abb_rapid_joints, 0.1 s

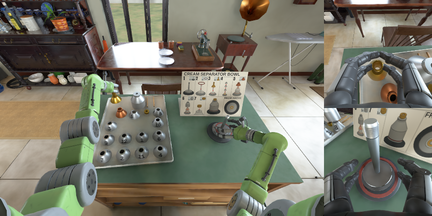R joints 41 -8 48 63 82 -99 53, 579 -369 68, 72 41 -57, 49 -87 -2, 90, tips 18 -53 146, 18 53 147, -18 56 146, -18 -56 146. L joints 14 48 28 18 33 -61 83, 847 333 144, 71 -5 -70, -7 -100 0, 0, tips 18 9 142, 18 -3 141, -18 -17 145, -18 16 145. Torso joints 742. Base. Camera 116 0 710, 70 0 -72, 0 -100 0
T_ROB_R: MoveAbsJ [40.9,-7.7,47.9,63.0,82.1,-98.6,53.4], vmax, fine, tool0;
T_ROB_R: g_MoveTo 90.1;
T_ROB_R: Set_thumb [18.4,-52.9,146.3];
T_ROB_R: Set_index [18.4,53.2,146.7];
T_ROB_R: Set_middle [-18.4,55.9,146.3];
T_ROB_R: Set_ring [-18.4,-55.7,146.1];
T_ROB_L: MoveAbsJ [14.2,48.2,28.5,18.3,33.1,-61.2,83.0], vmax, fine, tool0;
T_ROB_L: g_MoveTo 0.0;
T_ROB_L: Set_thumb [18.4,8.5,142.4];
T_ROB_L: Set_index [18.4,-3.5,140.8];
T_ROB_L: Set_middle [-18.4,-17.5,145.4];
T_ROB_L: Set_ring [-18.4,16.2,145.5];
Set_torso [742.1];
Set_base [0.0,0.0,0.0];

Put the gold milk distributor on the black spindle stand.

T_ROB_R: MoveAbsJ [37.3,-6.7,50.1,62.9,76.1,-100.2,58.7], vmax, fine, tool0;
T_ROB_R: g_MoveTo 89.6;
T_ROB_R: Set_thumb [18.4,-53.1,146.3];
T_ROB_R: Set_index [18.4,52.7,146.1];
T_ROB_R: Set_middle [-18.4,48.3,146.3];
T_ROB_R: Set_ring [-18.4,-48.3,147.1];
T_ROB_L: MoveAbsJ [14.2,48.1,28.7,18.3,33.1,-61.4,83.0], vmax, fine, tool0;
T_ROB_L: g_MoveTo 15.5;
T_ROB_L: Set_thumb [18.4,17.7,145.9];
T_ROB_L: Set_index [18.4,-15.3,145.5];
T_ROB_L: Set_middle [-18.4,-15.4,145.4];
T_ROB_L: Set_ring [-18.4,14.1,145.4];
